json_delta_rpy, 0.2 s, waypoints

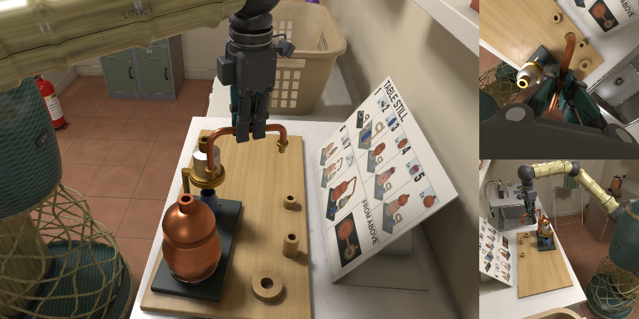R 775 -238 306, 0 0 -100, 41 -91 0, 11. Camera 798 -752 647, -6 78 -63, 100 8 1

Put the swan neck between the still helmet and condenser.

{"arm": {"position": {"x": -12.8, "y": -1.7, "z": 10.5}, "rotation": {"roll": 0.0, "pitch": 0.3, "yaw": 9.5}, "grip": 0.00}}
